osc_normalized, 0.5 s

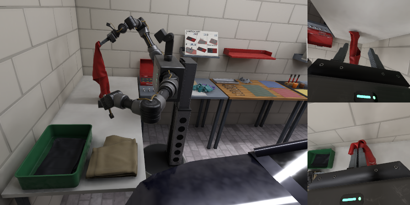R 566 -175 1345, 81 11 -58, 13 -99 0, 2. L 494 236 1017, 15 -83 -53, 98 18 0, 60. Base. Camera 342 1350 1626, -14 -88 -46, -99 12 7

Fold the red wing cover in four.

[-0.122, 0.337, 0.530, 0.008, -0.112, 0.039, 1.00, 0.000, 0.000, 0.000, 0.000, 0.000, 0.000, -0.09, 0.000, 0.000, 0.000]
